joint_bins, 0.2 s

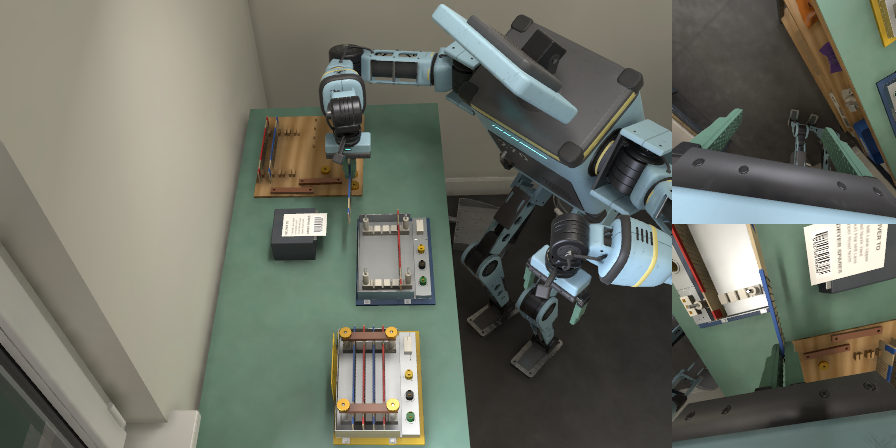R joints 114 59 -68 114 93 -107 8, 461 -297 157, 0 -1 -100, 74 -67 1, 5. L joints 141 65 -92 118 106 -101 54, 429 316 201, -1 0 -100, 0 -100 0, 110. Torso joints 358. Base. Camera 1242 714 1445, -38 -53 -76, -76 64 -7

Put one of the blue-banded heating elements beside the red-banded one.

143 105 110 125 132 135 150 0 127 128 128 128 128 128 128 255 129 128 128 128
